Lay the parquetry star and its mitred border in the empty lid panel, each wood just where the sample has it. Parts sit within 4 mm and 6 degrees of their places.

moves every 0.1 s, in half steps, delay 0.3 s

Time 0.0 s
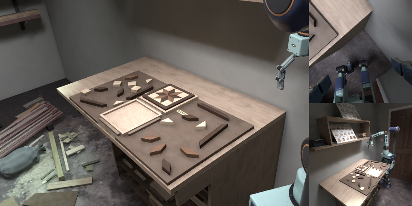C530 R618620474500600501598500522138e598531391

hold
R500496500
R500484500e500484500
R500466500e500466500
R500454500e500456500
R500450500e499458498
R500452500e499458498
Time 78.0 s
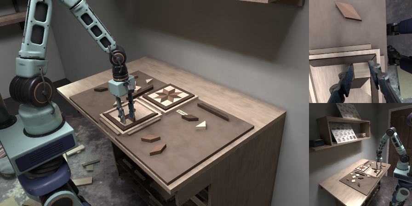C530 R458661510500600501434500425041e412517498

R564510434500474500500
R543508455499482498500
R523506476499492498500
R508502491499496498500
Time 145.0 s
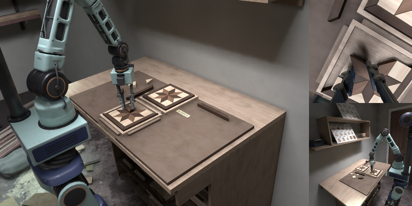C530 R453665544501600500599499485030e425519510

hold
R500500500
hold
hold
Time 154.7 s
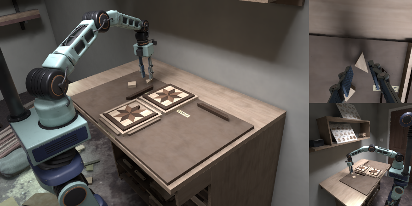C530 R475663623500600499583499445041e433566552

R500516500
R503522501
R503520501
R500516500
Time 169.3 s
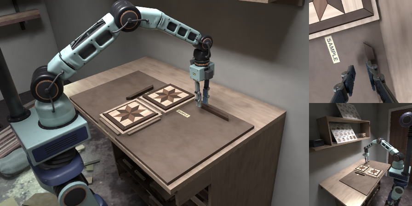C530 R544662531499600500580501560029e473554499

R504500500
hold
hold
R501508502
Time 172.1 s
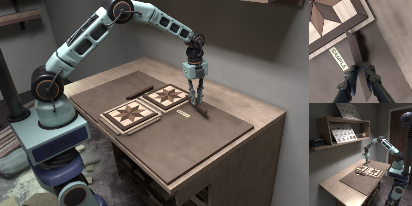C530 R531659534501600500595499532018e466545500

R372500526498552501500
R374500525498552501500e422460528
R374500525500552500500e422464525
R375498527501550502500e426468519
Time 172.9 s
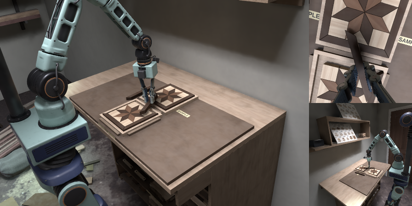C530 R476659545501600500590499457018e433523510

R397504521500542500500
R431504516499530503500
R461502508499516503500
R485502502501506502500
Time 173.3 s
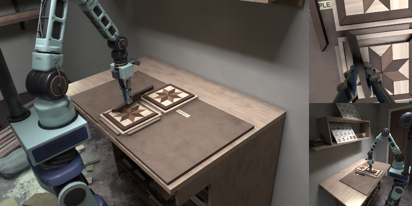C530 R450660550501600500569499427018e418518513

hold
hold
hold
hold
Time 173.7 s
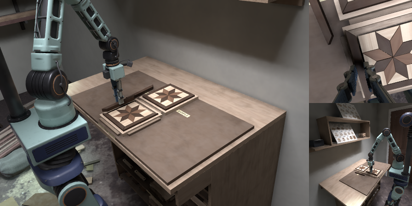C530 R442661552500600500560500420018e413517514

R500504500
R500508500
R500510500
R502508499
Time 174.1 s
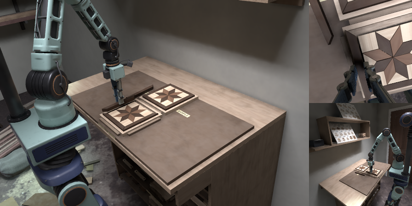C530 R442661552500600500560500420018e413517514

R501508497
R503506496502500499500
R501506497501500497500
R501506497501500497500
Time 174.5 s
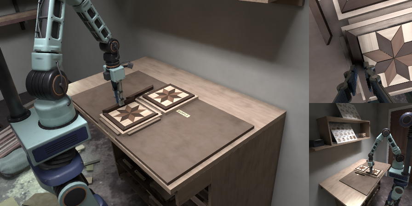C530 R443663552500600500560500420018e414518515

R499504498
R496502497
R497504499
R499506498499500503500
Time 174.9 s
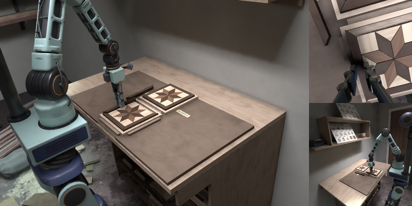C530 R443664551502600501560499420018e414519516

hold
R500502500498500501500
hold
R500500500500500500510
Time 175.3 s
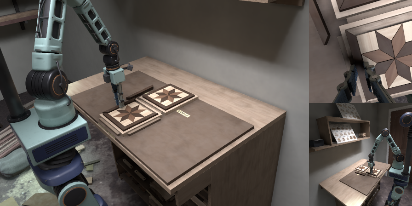C530 R443665551501600500560500420018e414519516

R500500500500500500506
hold
hold
hold
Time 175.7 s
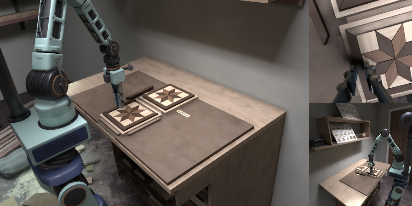C530 R442665551500600500560500420023e415519517

hold
R500492500
R500484500
R500482500
R496484497500500500475
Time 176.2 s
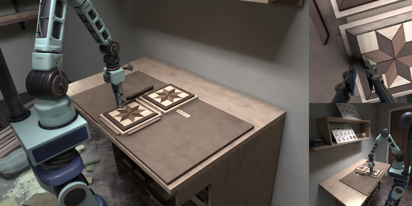C530 R442665551501600500560499420024e415519517

R482488489
R467494477
R453500465
R445504460
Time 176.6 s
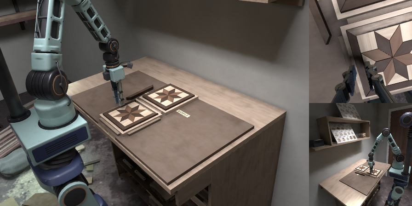C530 R443662551501600500560499420024e413518514

R460502470
R477502483
R490502494
hold
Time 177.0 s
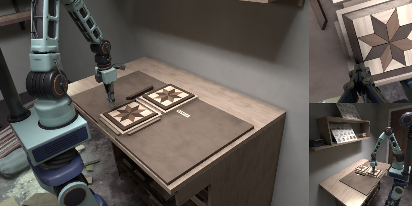C530 R434661545501600500560499420000e409515509

hold
hold
R500502500
R500506500
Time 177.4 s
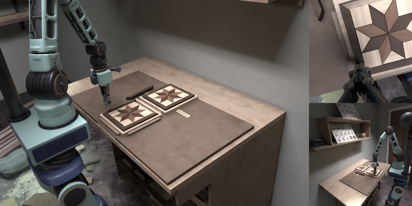C530 R430662542501600500560499420000e407514508

R501508502
R501506502
R501504502
R503504501
R504502503
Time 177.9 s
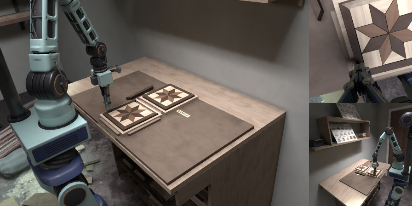C530 R430663542501600499560499420000e408515509

R504502503
R503504501
R501508502
R500510500
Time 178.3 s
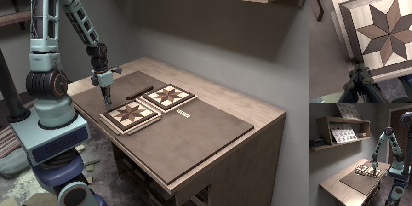C530 R430663542501600500560499420000e408515510

R500510500
R500506500
R500504500
hold
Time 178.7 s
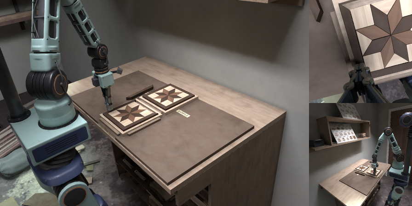C530 R431665543500600499560499420000e409516512

hold
hold
R500492500
R504484503
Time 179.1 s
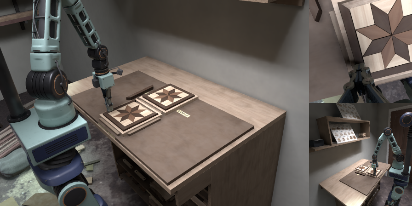C530 R431666543501600500560499420000e410516513

R514478517
R529478539500498500530
R549486567
R564494586500496500500
